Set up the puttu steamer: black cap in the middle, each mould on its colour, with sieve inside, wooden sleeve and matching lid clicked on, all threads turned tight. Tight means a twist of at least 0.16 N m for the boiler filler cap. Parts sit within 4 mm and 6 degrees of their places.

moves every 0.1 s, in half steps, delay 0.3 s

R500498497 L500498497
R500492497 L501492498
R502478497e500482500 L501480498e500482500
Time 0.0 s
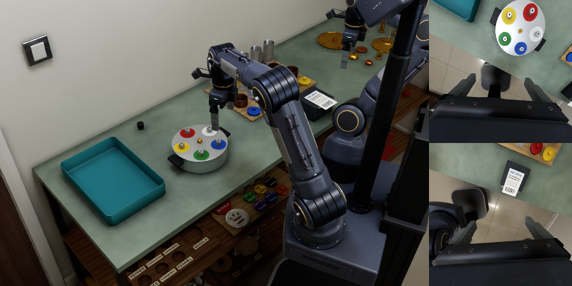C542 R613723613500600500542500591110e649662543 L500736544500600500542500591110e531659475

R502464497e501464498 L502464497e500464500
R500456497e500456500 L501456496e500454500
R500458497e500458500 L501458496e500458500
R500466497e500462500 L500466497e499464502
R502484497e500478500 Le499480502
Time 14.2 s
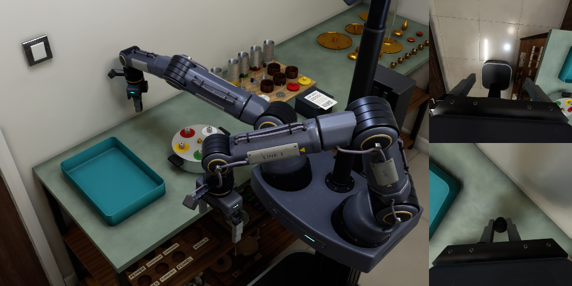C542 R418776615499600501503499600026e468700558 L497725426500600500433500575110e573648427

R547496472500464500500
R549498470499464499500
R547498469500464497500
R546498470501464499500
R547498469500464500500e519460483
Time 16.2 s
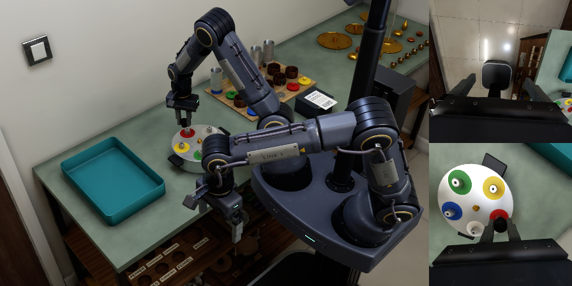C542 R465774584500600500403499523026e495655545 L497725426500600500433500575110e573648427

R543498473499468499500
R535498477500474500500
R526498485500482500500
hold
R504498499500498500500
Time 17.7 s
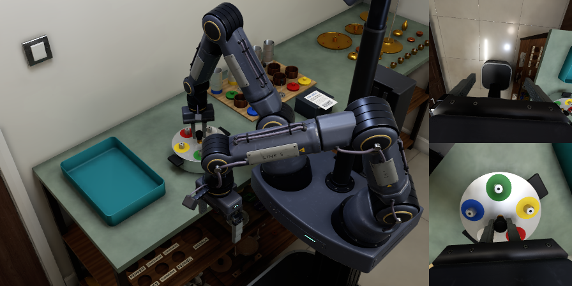C542 R478781574500600500401500485026e501652546 L496725426500600500433500575110e573648427

hold
R500502500500544500500
R500502500501588501500e478506482
R501502499501604501500
R503502500500606500500
R503502500499606501500
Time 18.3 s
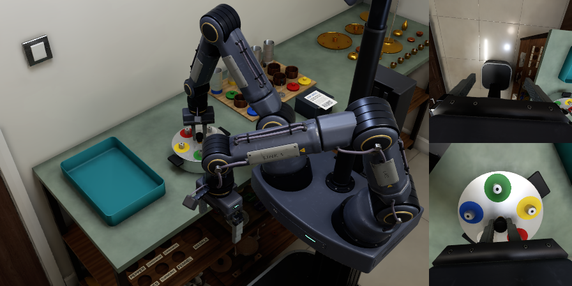C542 R478783574500600500400500497026e498654546 L497725426500600500433500575110e573648427

R503502500500606500500
R503502500500606500500e475512472
R503502500500608500500
R503502500500606500500
R503502500500606500500
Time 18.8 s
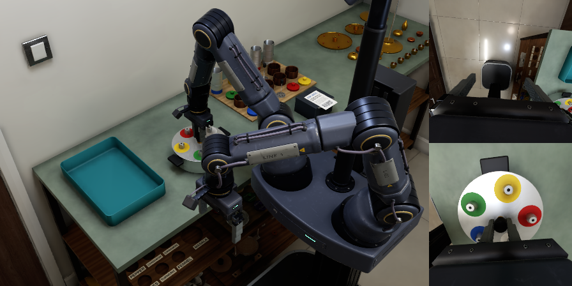C542 R478783574500600500442500581026e494655541 L497725426500600500433500575110e573648427

R501502499500606500500e469518468
R501502499500606500500
R503502497500608500500
R503502497500608500500e467526465
R503502497500608500500
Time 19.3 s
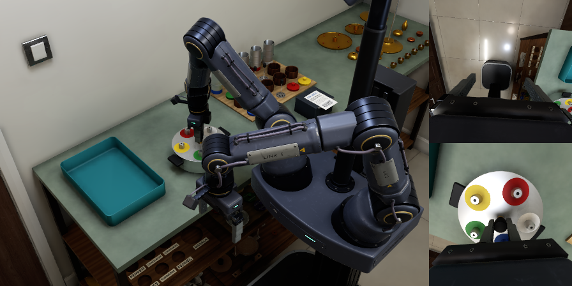C542 R478783575500600500536500593026e487658533 L497725426500600500433500575110e573648427

R503502497500608500500
R501502499500606500500e470534466
R501502499500604500500
R501502499500604500500e471536467
R501502499499606501500
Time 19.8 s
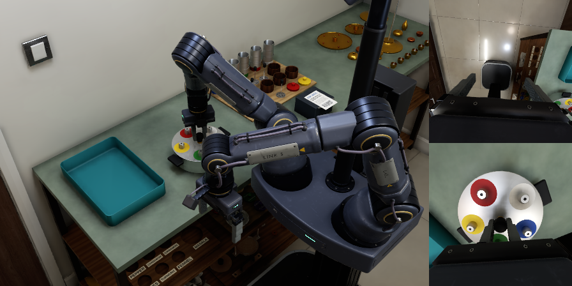C542 R478783575500600500598500520026e479664524 L497725426500600500434500575110e573648427

R500502497501608501500
R500502497500606500500e475536472
R500502497499604501500
R500502497500604503500
R501502499500604503500e483534478
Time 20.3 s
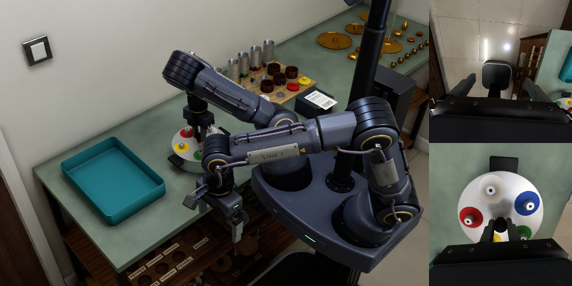C542 R478783575500600500570500429026e473672516 L497725426500600500433500575110e573648427

R500502500500608500500
R500502500500606500500
R500502500501598501500
R500502500501564501500e492520491
hold
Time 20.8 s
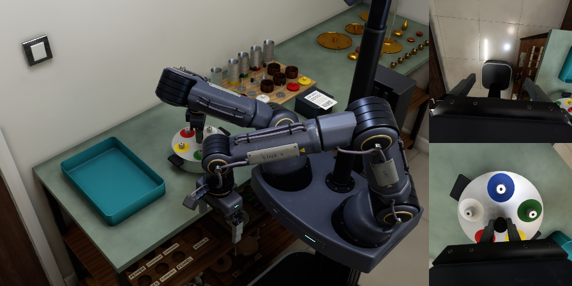C542 R478783574500600500480500402026e468681510 L497725426500600500433500575110e573648427

R500502500500504500500
hold
hold
R500502500501500501514
hold
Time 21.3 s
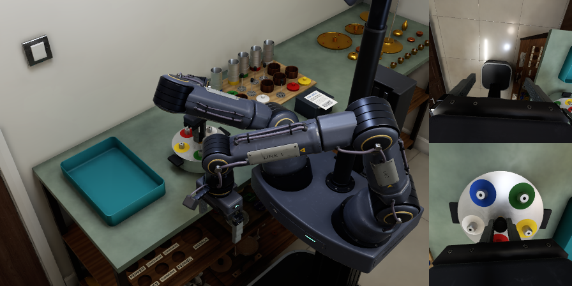C542 R478783574500600500438500422026e466685508 L497725426500600500433500575110e573648427

hold
hold
hold
hold
hold
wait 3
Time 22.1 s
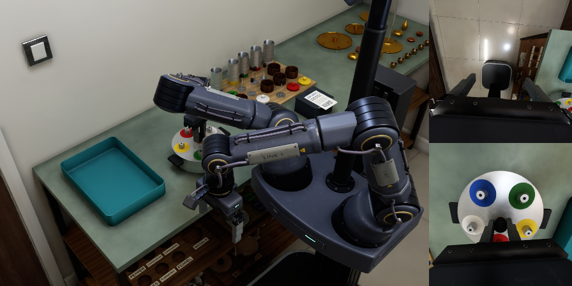C542 R478783574500600500438500422026e466684508 L497725426500600500433500575110e573648427

R504498499500494500500
R503498500500456500500
R501498499500414500500e509480510
R503498500500396500500
R503498500500392500500
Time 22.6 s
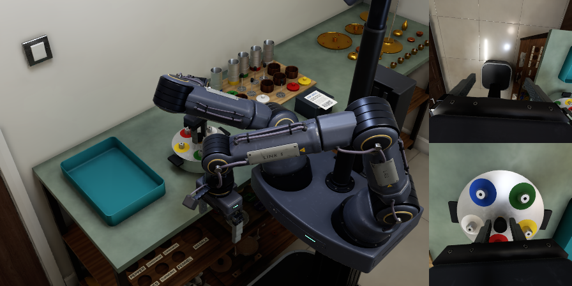C542 R478783574500600501442500418040e466685508 L497725426500600500433500575110e573648427

R503498500500390500500e513472518
R503498500500394500500
R503498500500394500500
R503498500500394500500
R503498500500392500500e520472522
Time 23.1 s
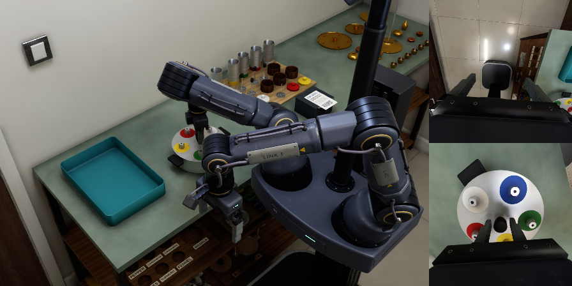C542 R478783574500600500536500407040e470677513 L497725426500600500433500575110e573648427

R501498499500390500500
R501498499500394500500
R503496500500394500500
R503496500500394500500e524474527
R501498499500392500500
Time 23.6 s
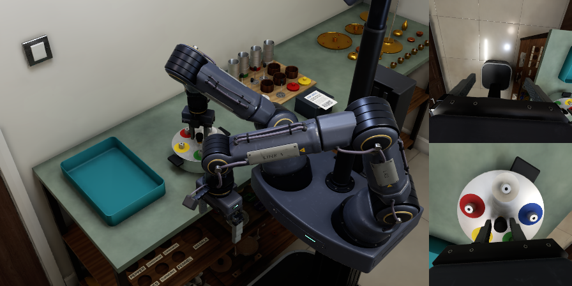C542 R478783574500600500598500482040e475669520 L497725426500600500433500575110e573648427

R503498500500394500500
R503498500500394500500
R503498500501394501500e525482528
R503498500501392501500
R503498500501392499500
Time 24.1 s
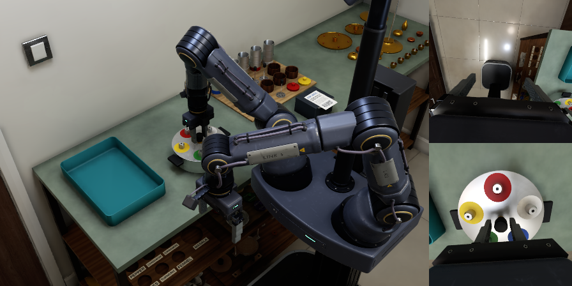C542 R478783574500600500568500573040e483661529 L497725426500600500433500575110e573648427

R503498500501394499500
R501498499500392500500
R504498499500392500500
R503498500500394500500
R503498500500402500500e513496515
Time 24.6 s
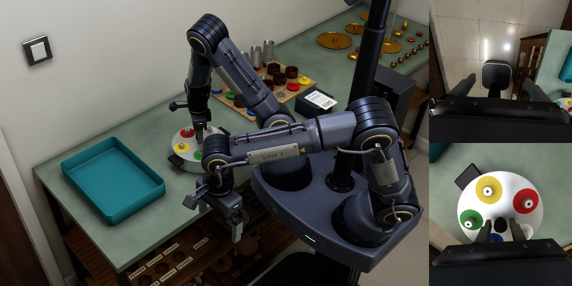C542 R478783574500600500473500596040e490656537 L497725426500600500433500575110e573648427

R501498499500438500500
R501498499500478500500
hold
R503498500500502500460
hold
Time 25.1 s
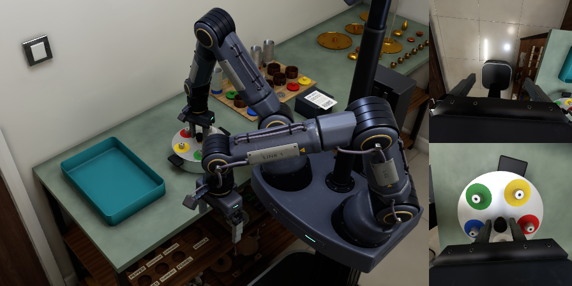C542 R478783574500600500413500549040e495654542 L497725426500600500433500575110e573648427

hold
hold
hold
hold
R503498500500506500500
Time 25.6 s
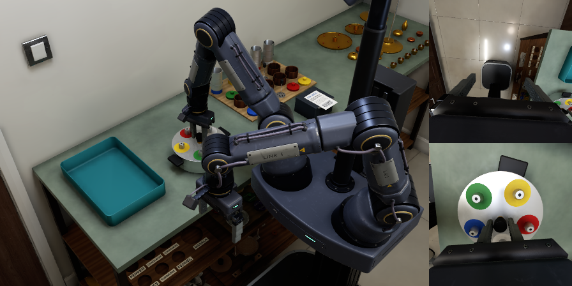C542 R478783574500600500413500550027e495654542 L497725426500600500433500575110e573648427

R503500500500544500500
R503500500500584500500
R503500500500604500500
R503500500500606500500
R503500500500606500500e475512472
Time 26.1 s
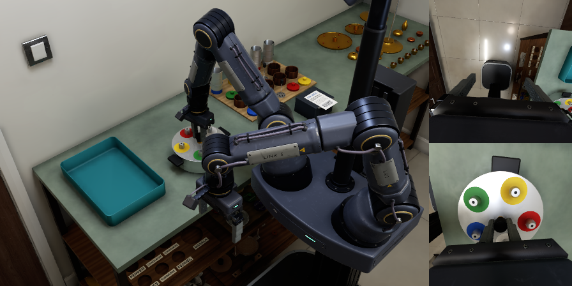C542 R478783574500600500426500568026e494655542 L497725426500600500433500575110e573648427

R503500500500606500500
R503500500500606500500
R504500499500606500500e468518467
R503500497501606501500
R503500497500604500500
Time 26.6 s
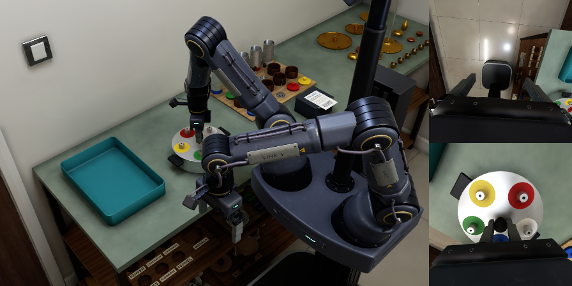C542 R478783575500600500517500599026e489657535 L497725426500600500433500575110e573648427

R503500497500604500500e470528466
R503502497500606500500
R503502497499604501500
R503502497499604501500e468534467
R501502499499606501500
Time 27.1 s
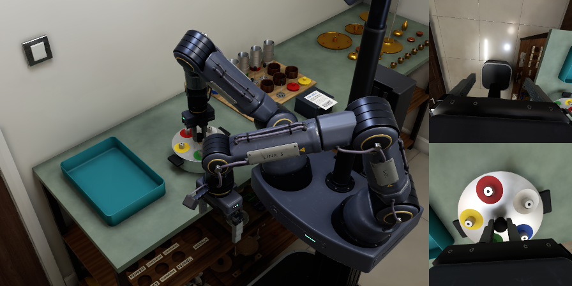C542 R478783575500600501592500539026e481662526 L497725426500600500434500575110e573648427

R500502497499608501500
R500502497499608501500
R500502497500604500500e478536472
R500502497500604500500
R500502497500606503500e480536478
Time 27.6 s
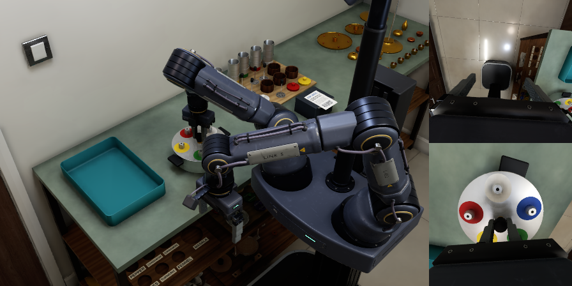C542 R478783575500600500582500443026e474671518 L497725426500600500433500575110e573648427

R500502497500606503500
R500502500500608500500
R500502500500606500500e484532482
R500504500501606501500
R500504500501606501500
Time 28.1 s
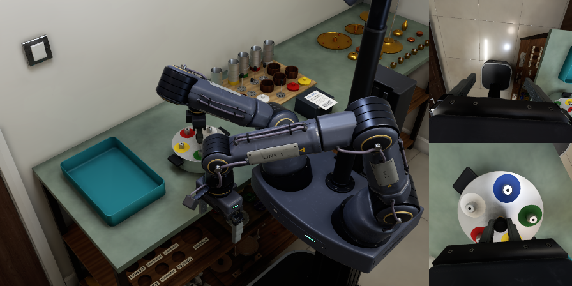C542 R478783574500600500498500400026e469679511 L497725426500600500434500575110e573648427

R500504500501606501500e488530487
R500504500500604500500
R500504500500598500500e491528490
R500504500501564501500
hold
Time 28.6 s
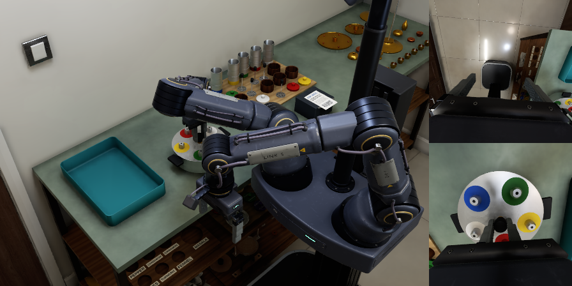C542 R478783574500600500415500448026e465687507 L497725426500600500433500575110e573648427

R501504501499504501500
hold
hold
R501504501501498501513
hold
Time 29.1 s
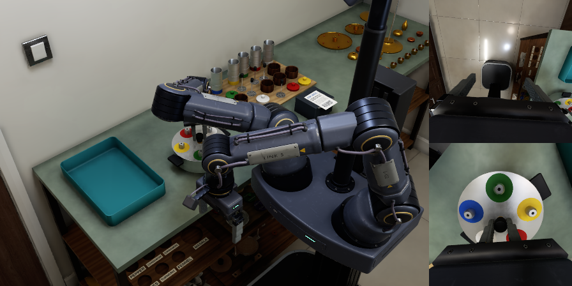C542 R478783574500600500401500484026e464690506 L497725426500600500433500575110e573648427

hold
hold
R503502500
hold
R504498499500492500500
R503498500500456500500
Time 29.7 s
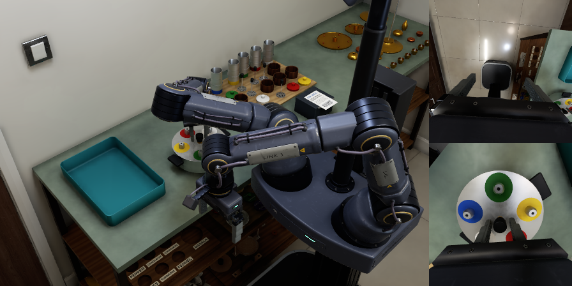C542 R478784575500600500401500484039e464690506 L496725426500600500433500575110e573648427

R503498500500416500500e505484506
R503498500500398500500
R501498499500396500500e508478509
R501498499500394500500
R503498500500392500500
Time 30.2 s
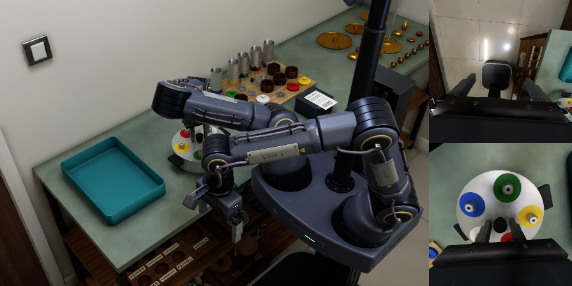C542 R478784575500600500412500452039e465688507 L497725426500600500433500575110e573648427

R503498500500394500500e512474513
R503498500500396500500
R501498499500394500500
R503496500500394500500e516472518
R503498500500396500500
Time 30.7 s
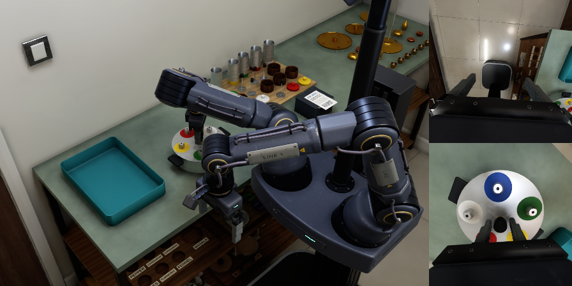C542 R478783575500600500492500400039e468681511 L497725426500600500433500575110e573648427

R503498500500394500500
R503498500500394500500e518470524
R503498500500394500500
R501498499500396500500
R503498500500396500500e524472527
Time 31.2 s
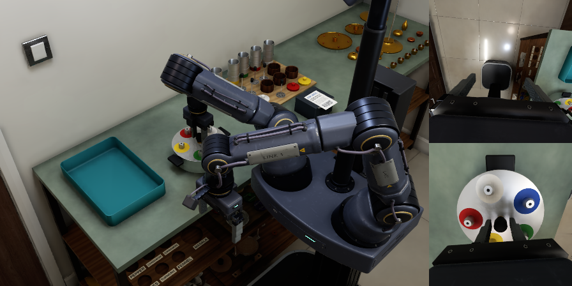C542 R478783574500600500580500440039e473672517 L497725426500600500433500575110e573648427

R503498500500396500500
R503498500500394500500
R503498500500396500500e525476528
R503498500500396500500
R503498500500396500500
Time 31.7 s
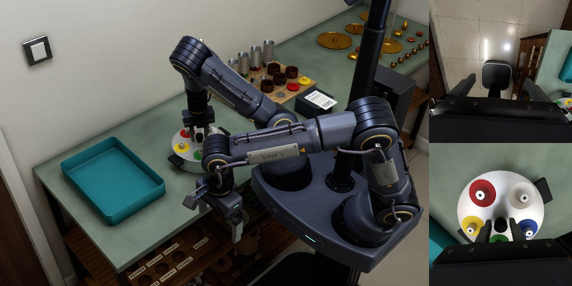C542 R478783574500600500594500535039e479664525 L497725426500600500433500575110e573648427

R503496500500396500500
R501498499500396500500e522486525
R501498499500396500500
R503498500500394500500
R503498500500394500500
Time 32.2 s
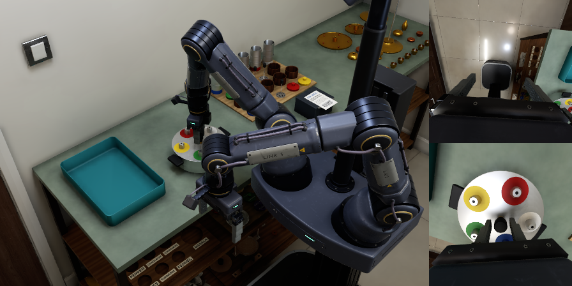C542 R478783575500600500521500598039e487658534 L497725426500600500433500575110e573648427

R503498500501396501500e519492521
R503498500501400501500
R504498499500436500500
hold
R501498499
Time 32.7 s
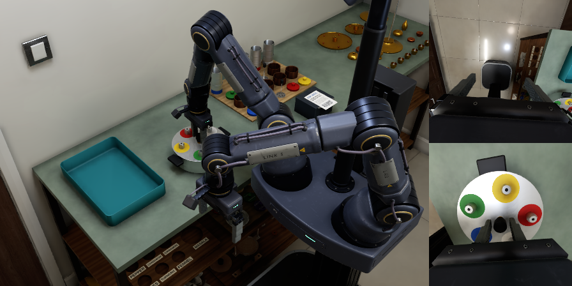C542 R478783575500600500430500572039e493655541 L497725426500600500433500575110e573648427

R501498499500500500460
hold
hold
hold
hold
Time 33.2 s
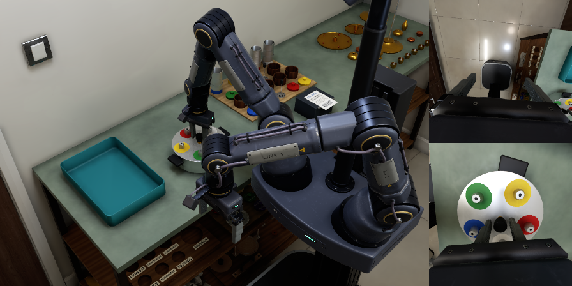C542 R478783574500600500413500549039e495655542 L497725426500600500433500575110e573648427

hold
R503498500500508500500
R503500500500546500500
R503500500500584500500
R503500500500604500500
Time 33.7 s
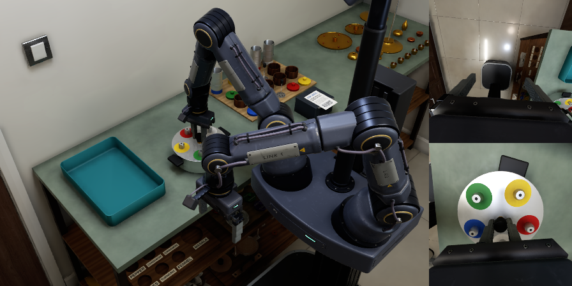C542 R478783574500600500413500549026e495655542 L497725426500600500433500575110e573648427

R503500500500606500500e475512472
R503500500500606500500
R503500500500608500500
R503500500499608501500e469518468
R504500499500606500500
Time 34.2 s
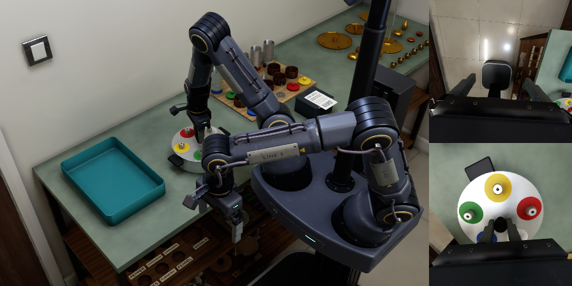C542 R478783574500600500467500594026e491656538 L497725426500600500433500575110e573648427

R503500497500606500500
R503500497499604501500
R503500497500604500500e468528467
R503502497500608500500
R503502497499606501500
